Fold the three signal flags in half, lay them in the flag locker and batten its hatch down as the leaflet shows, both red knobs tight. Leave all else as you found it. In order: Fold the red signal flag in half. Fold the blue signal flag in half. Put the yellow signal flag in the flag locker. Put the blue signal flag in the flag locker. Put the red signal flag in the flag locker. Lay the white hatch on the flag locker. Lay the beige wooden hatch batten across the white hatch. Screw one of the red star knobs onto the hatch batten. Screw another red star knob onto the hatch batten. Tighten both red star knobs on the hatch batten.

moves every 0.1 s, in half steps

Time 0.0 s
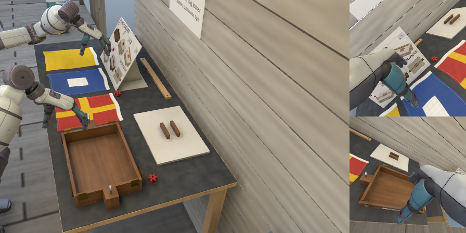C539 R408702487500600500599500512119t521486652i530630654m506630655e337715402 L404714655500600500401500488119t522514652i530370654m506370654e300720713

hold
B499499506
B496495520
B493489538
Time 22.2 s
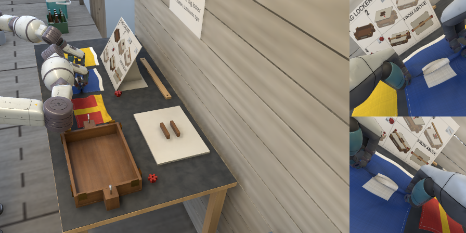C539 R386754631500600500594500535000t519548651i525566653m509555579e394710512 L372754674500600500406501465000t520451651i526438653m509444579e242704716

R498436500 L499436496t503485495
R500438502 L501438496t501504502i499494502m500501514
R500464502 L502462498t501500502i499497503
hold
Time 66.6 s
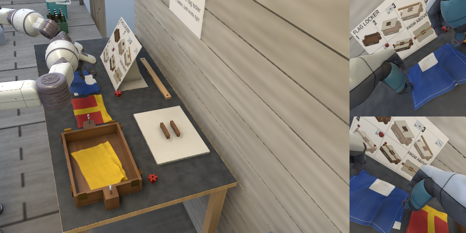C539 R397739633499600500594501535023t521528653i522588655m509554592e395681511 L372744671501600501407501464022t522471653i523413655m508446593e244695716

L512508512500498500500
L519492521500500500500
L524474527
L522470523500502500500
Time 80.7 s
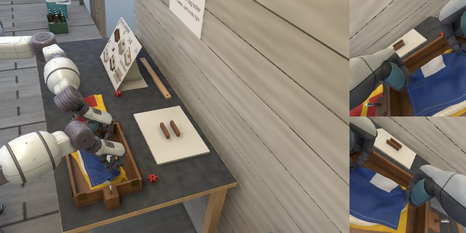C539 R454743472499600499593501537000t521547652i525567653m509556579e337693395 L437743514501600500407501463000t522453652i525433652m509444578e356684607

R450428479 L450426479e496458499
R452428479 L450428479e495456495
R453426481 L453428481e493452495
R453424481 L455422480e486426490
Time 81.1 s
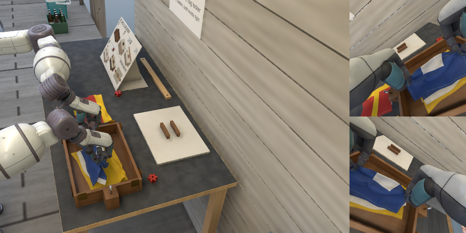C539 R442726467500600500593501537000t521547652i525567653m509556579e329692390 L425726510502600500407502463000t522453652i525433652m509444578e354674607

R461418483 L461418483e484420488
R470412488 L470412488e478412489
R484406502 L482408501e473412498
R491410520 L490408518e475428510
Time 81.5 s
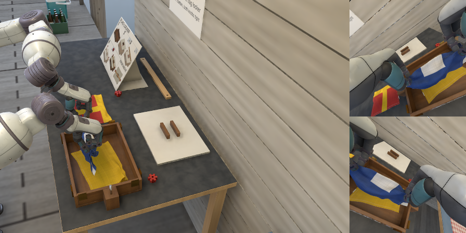C539 R435708465500600500593500537000t521547652i525567653m509556579e327692389 L418708507501600501407502463000t522453652i525433652m509444578e350656606

R488428554 L490428554e479458548
R483454591 L483454591e478476586
R477478619 L477480619e476494613
R475490629 L475492629e469498622
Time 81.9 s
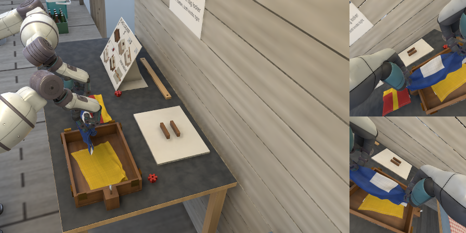C539 R432697478499600500593501537000t521547652i525567653m509556579e337688395 L415697520502600501407502463000t522453652i525433652m509444578e345649621

R473500629e561474542 L473502629e464504623
R472500627 L472500627e459510619
R472500627 L473502629e452512616
R473500629 L473500631e444512615
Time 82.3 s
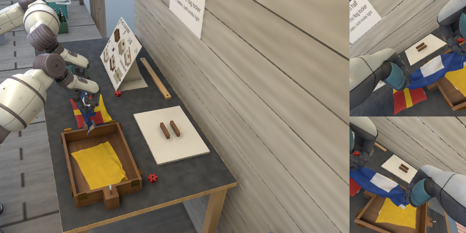C539 R426697509499600499593501537000t521547652i525567653m509556579e351682405 L409697551502600500407502463000t522453652i525433652m509444578e336651648

R473500629 L473500631e437510610
R473500629 L473502629e433516607
R474502627 L474504627e430518599
R477506629 L479506629e433538595
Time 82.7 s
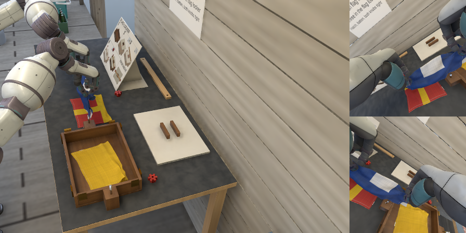C539 R420697536499600499593501537000t521547652i525567653m509556579e366676421 L403697579502600500407502463000t522453652i525433652m509444578e322654671

R481510628 L481510630
R485514630 L485514632
R489518629 L489518629
R491522629e555480611 L490520627e421532566
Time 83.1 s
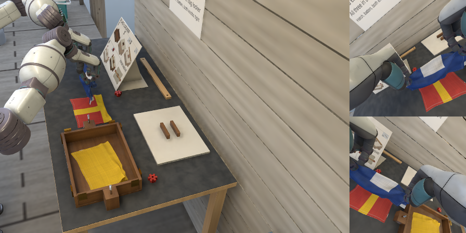C539 R417699560499600500593501537000t521547652i525567653m509556579e380672443 L400699603501600500407501463000t522453652i525433652m509444578e306664689

R493522628 L491524629e415530565
R491522629 L493522628e419532556
R491524629 L493524630e421538552
R495526628 L493524630e420532546
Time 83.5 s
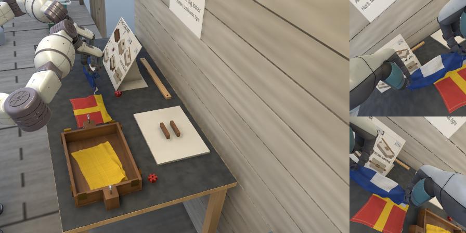C539 R415704588498600500593502537000t521547652i525567653m509556579e389669468 L398704630501600500407501463000t522453652i525433652m509444578e289671702

R495526628500500498500 L493528628e423530540
R493524628 L492526626e430530533
R493524628502500498500 L493524628e433528528
R494526624 L493524628e435528526
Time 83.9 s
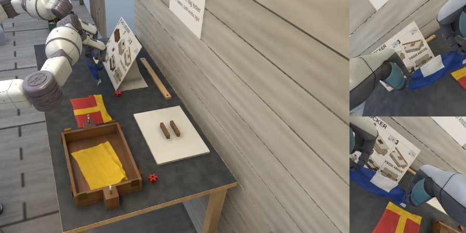C539 R414710619498600499593502537000t521547652i525567653m509556579e393668495 L397710661500600500407501463000t522453652i525433652m509444578e273678709

R495528616 L493526618e440522521
R495534602 L493534602
R495550565 L494550568
R494566529 L492568529
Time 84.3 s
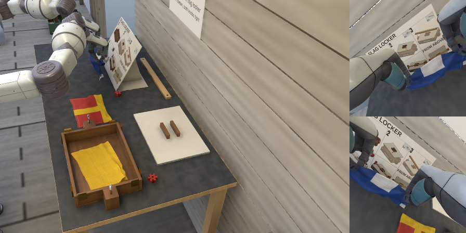C539 R412718640498600499593502537000t521547652i525567653m509556579e393671515 L395717683501600500407501463000t522453652i525433652m509444578e263683713

R482570499 L480570499
R465564483 L463562483
R450556475 L446554478e453512509
R440552475 L440550477
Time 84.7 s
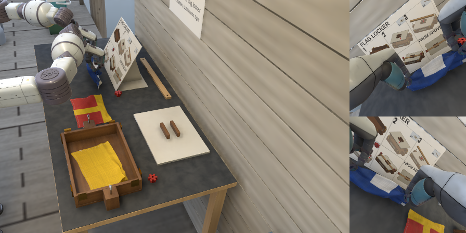C539 R406732638499600500593501537000t521547652i525567653m509556579e394678513 L389731681501600501407501463000t522453652i525433652m509444578e256688714

R440550475 L438548477
R442552474 L440552477
R442552476 L442550476
R440550477 L442550474
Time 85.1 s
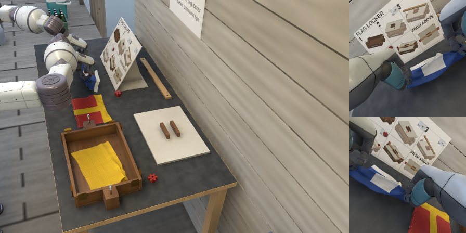C539 R393742633499600500593501537000t521547652i525567653m509556579e395683510 L376742676501600501407502463000t522453652i525433652m509444578e245692716

R440548477 L440548477
R442548476 L442548476
R450542479 L450542479e465506499
R463532483 L461532483
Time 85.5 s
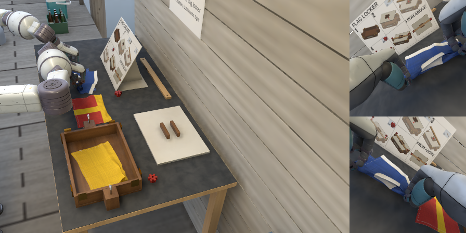C539 R381752628499600500593500537000t521547652i525567653m509556579e395688510 L363752671501600501407502463000t522453652i525433652m509444578e235695716

R480518491 L479516493
hold
hold
hold
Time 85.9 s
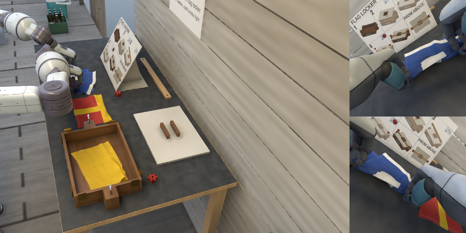C539 R378754627499600500593501537000t521547652i525567653m509556579e395689510 L361754670501600500407501463000t522453652i525433652m509444578e233695716

R500498500t502515495i502489496m500500501 L500500498
Rt501503498i500500499m500501504 L500500498
R500498500t500490501i498512502m500497509
Rt500486501i498516502m500498512
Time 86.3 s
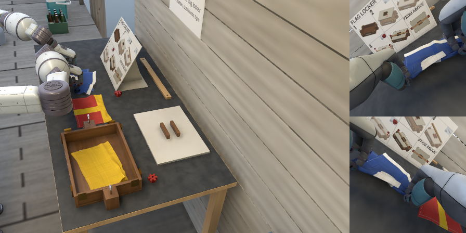C539 R378754627499600500593501537000t521547652i525568653m509556581e395689510 L361754670501600500407501463000t522453652i525433652m509444578e233695716

Rt500485502i498516502
Rt500492501i499508501m500501505
hold
R500496500
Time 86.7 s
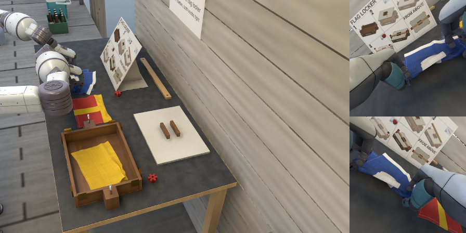C539 R378754627499600500593501537017t522532653i523584655m509554592e395689510 L361754670501600500407501463000t522453652i525433652m509444578e233695716

R500478500i500499500
R502460500t500501500
R516452496
R529454490
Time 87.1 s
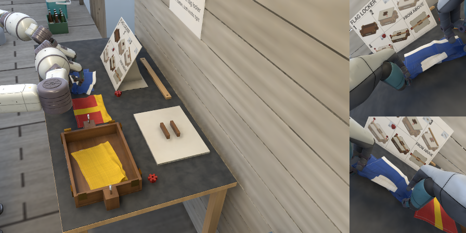C539 R379747627499600500593501537016t522533653i523584655m509555592e395685509 L361754670501600500407501463000t522453652i525433652m509444578e233695716

R536464485
R534478487
R523490493
hold
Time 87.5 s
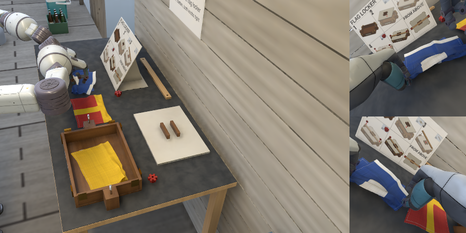C539 R386742624499600500593501537016t522533653i523584655m509555592e395683504 L361754670501600500407501463000t522453652i525433652m509444578e233695716

hold
hold
hold
R518516515t499502500i500496500
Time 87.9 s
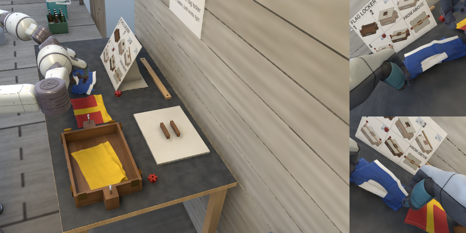C539 R386742624499600500593501537016t522533653i523584655m509555592e395683504 L361754670501600500407501463000t522453652i525433652m509444578e233695716

R535532529t500505500i501493500
R535550531i501493500
R526556523t500505500i501495500
R514554510500500498500t500504500 L500500500
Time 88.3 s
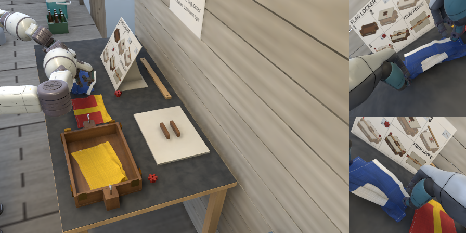C539 R392751630499600499593502537007t522538653i524576655m509555592e395688508 L361754670501600500407501463000t522453652i525433652m509444578e233695716

R505542503t500503499i500495499
R500524500t500501500i500499500
Rt500501500
hold
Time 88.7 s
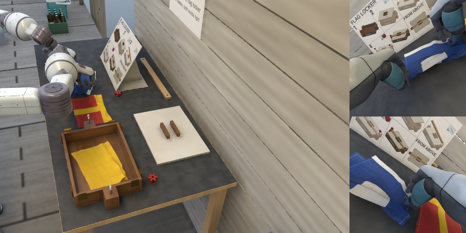C539 R393756631500600500593500537004t522540653i524574655m509555592e396691509 L361754670501600500407501463000t522453652i525433652m509444578e233695716

Ri500501500
R502508500i500502500
R509506505
R520504511
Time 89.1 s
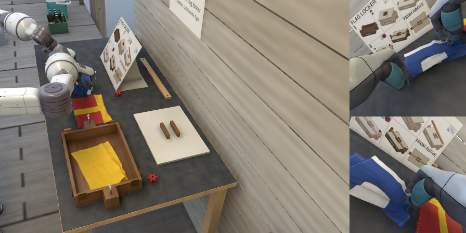C539 R394756631500600500593500537003t522541653i524573654m509555592e396691509 L361754670501600500407501463000t522453652i525433652m509444578e233695716

R527504516
R529504518i499504501
R527504518
R527504516
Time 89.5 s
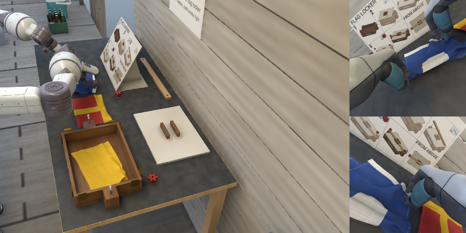C539 R400756635499600499593501537004t521540653i524574655m509555593e395691511 L361754670501600500407501463000t522453652i525433652m509444578e233695716

R527502516t499501500
R527502516i499503501
R527504518
R527504516t500501500
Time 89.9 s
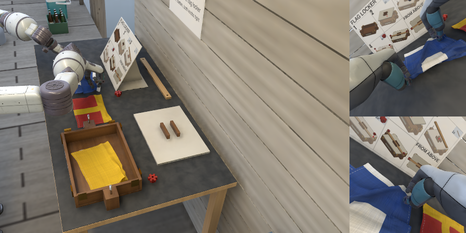C539 R405756638499600499593501537003t520541653i524574655m509555593e395691514 L361754670501600500407501463000t522453652i525433652m509444578e233695716

R527504516
R524504515t501501500i499504500
R516504510
Rt501500500
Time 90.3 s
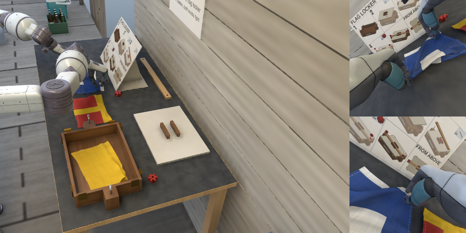C539 R409756641499600499593501537002t521542653i524574654m509555593e395692516 L361754670501600500407501463000t522453652i525433652m509444578e233695716

R502502502i499505501
hold
R500498500t500497500i499507501
R500480500t500493500i498511501
R498458498t500490500i498514501
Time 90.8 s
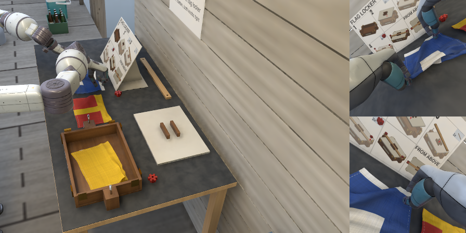C539 R409754641499600499593501537011t521538653i523583655m509555593e395691516 L361754670501600500407501463000t522453652i525433652m509444578e233695716

R483444492502500500500t500490500i499508500
R463444483i500502499
R446460474
R433480469
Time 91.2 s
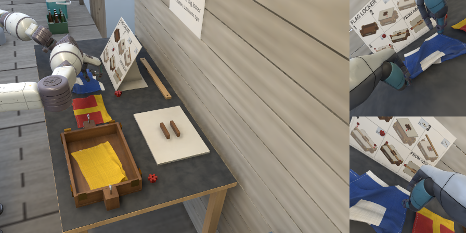C539 R402744638500600501593500537021t521530653i522587655m509555593e395685513 L361754670501600500407501463000t522453652i525433652m509444578e233695716

R428492466
R426494466
R426494466
R428494466
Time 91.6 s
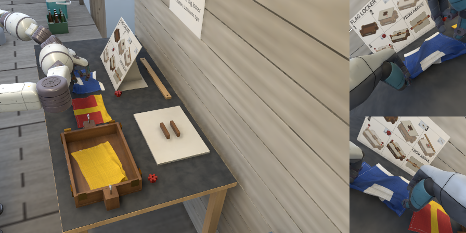C539 R385742630500600501593499537021t521529653i522587654m509555593e395684509 L361754670501600500407501463000t522453652i525433652m509444578e233695716

R441496472
R457498480
R476500489
R491500495
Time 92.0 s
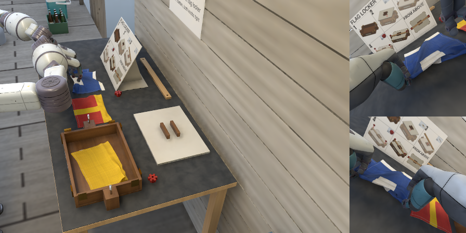C539 R377742626500600501593500537021t521529653i522587654m509555593e395683508 L361754670501600500407501463000t522453652i525433652m509444578e233695716

hold
hold
R500522502
R500544502
R500558502
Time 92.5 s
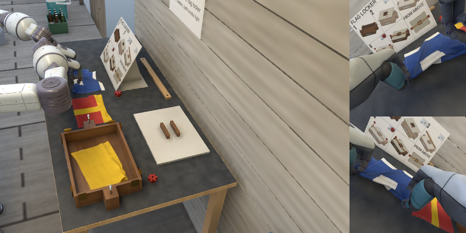C539 R377746626500600500593500537021t521529653i522587654m509555593e395685509 L361754670501600500407501463000t522453652i525433652m509444578e233695716

R500556502
R500550502
R500538502
R500520502
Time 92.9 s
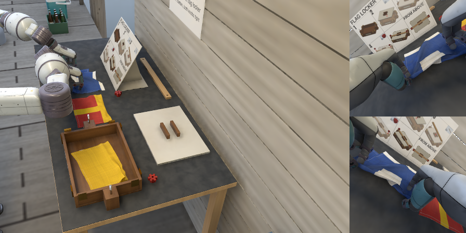C539 R377756627500600500593500537021t521529653i522587654m509555593e395691510 L361754670501600500407501463000t522453652i525433652m509444578e233695716

hold
Ri500500501
hold
hold
R500508500
Rt501500500i500501500
R500506500
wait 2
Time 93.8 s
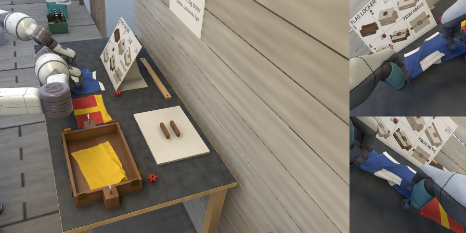C539 R377756627500600501593500537021t522529653i522586655m509555593e395691510 L361754670501600500407501463000t522453652i525433652m509444578e233695716

Rt500502500i500499500
Rt500505500i501495500
Rt500509500i501492500
Rt500511500i502489500
Rt500503499i501495499
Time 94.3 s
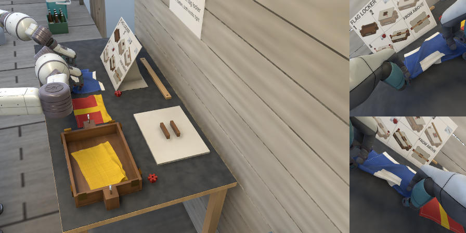C539 R378756627500600501593499537011t522537653i523583655m509555593e395691510 L361754670501600500407501463000t522453652i525433652m509444578e233695716

R496508499t501513497i503484496m500500497
Rt502523492i504474491m500499496
Rt503528490i505471489
Rt502519492i503481492m500500496
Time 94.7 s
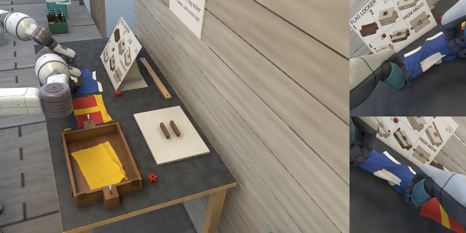C539 R377757627500600501593500537000t523548650i525569652m509554589e395691510 L361754670501600500407501463000t522453652i525433652m509444578e233695716

Rt502518493i503483493m500500496
Rt501516494i502484494m500500496
Rt501514495i502485495m500500496
Rt501512496i502487496m500500496
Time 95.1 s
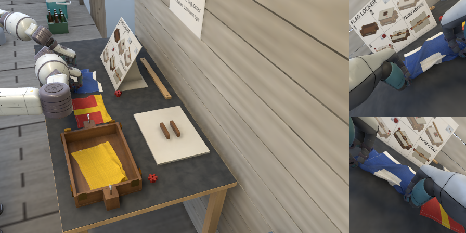C539 R377757627500600501593500537000t523549651i525569652m509554584e395691510 L361754670501600500407501463000t522453652i525433652m509444578e233695716

Rt501511496i502488496m500500496
Rt501514495i502487495m500500497
Ri502486495m500501497
hold
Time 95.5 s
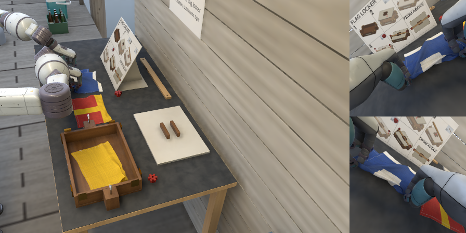C539 R377756627500600501593500537000t523548651i525569653m509555580e395691510 L361754670501600500407501463000t522453652i525433652m509444578e233695716

Rm500501499
hold
Rt501515495
hold
R500498500
R500488502 L502498500
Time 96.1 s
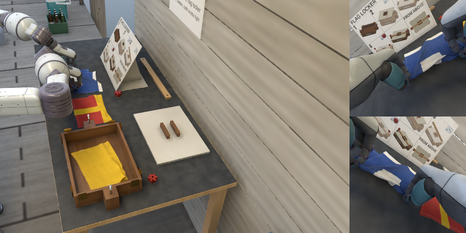C539 R377756627500600500593500537000t522548651i525569653m509556579e395691510 L361754670501600500407501463000t522453652i525433652m509444578e233695716

R503468504t501515495i503485495 L504480501
R507448505 L507460503
R511436504i503485494 L511446504
R515438506t501517494i502484494 L515442506
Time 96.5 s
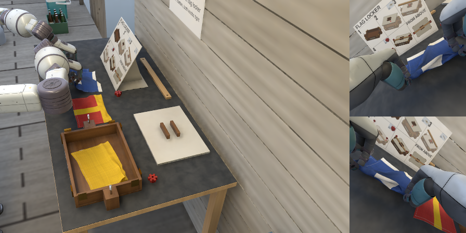C539 R379745628500600500593500537000t523548652i526568653m509556579e395686510 L363745671501600500407501463000t522453652i525433652m509444578e234694716

R515450506 L517452508
R513464506e498472498 L515464506
R508482503 L507484503
Rt501518494 L502494502
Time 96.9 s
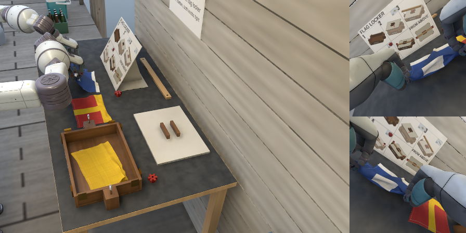C539 R381739629500600500593500537000t522547652i525568654m509556579e395681510 L365739672501600500407501463000t522453652i525433652m509444578e237692716

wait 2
Ri503483493
hold
R500496500 L500494498
R501472494 L501472494
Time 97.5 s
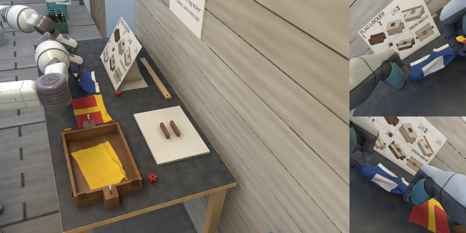C539 R381738629500600500593500537000t522548652i525568654m509556579e395681509 L365738671501600500407501463000t522453652i525433652m509444578e237692716

R502444486 L500444486e514476498
R504414473500500502500 L500414472e522468499
R505400455 L503398453e540460496
R509406426 L507406424
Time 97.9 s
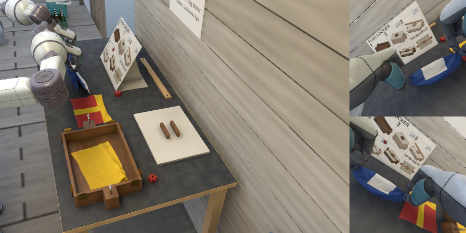C539 R382720621499600501593501537000t522548652i525568654m509556579e394673503 L365720664502600500407502463000t522453652i525433652m509444578e241686716

R514424401 L513426397
R517450380 L516450378e599460483
R518462374 L518460372e606454476
R517470370 L518466372e612452467
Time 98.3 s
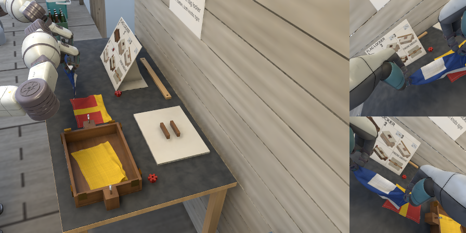C539 R385709596499600501593500537000t522548652i525568654m509556579e392669479 L368709639501600501407502463000t522453652i525433652m509444578e261677712

R515468370 L516468372e615452459
R515470370 L515470370e618454450
R516470372 L515468370e617454442
R517470370 L518468372e615452432
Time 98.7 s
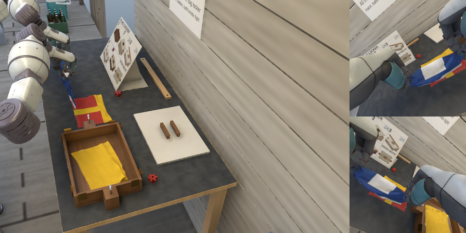C539 R388703569500600501593500537000t522548652i525568654m509556579e383670450 L371703611501600501407501463000t522453652i525433652m509444578e285667702

R517468370 L518468372e608446425
R521474371 L521472371e607446414
R526478373 L525478371e604454408
R534486374 L534486374e599462403
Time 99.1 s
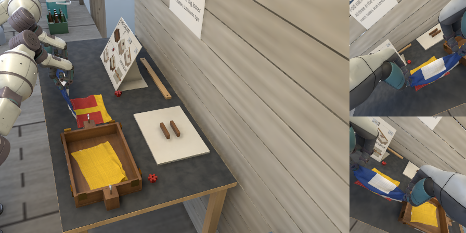C539 R392698545500600500593500537000t522548652i525568654m509556579e368675424 L375698588501600501407501463000t522453652i525433652m509444578e308656685

R542492375 L540492375e594470397
R546498376 L546496376e589480394
R549500378500500502500 L550498375e583482389
R551500377 L551500377e572484388
